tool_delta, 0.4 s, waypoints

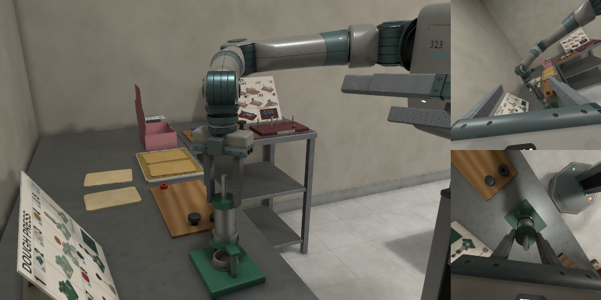R -9 382 760, 0 100 0, 91 0 -42, 56. L 220 107 524, -61 7 79, 73 44 53, 128. Base. Camera 583, 0 33 95, 100 1 0

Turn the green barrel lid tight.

R501500500501500618490 L500500500500500500500 B500499500
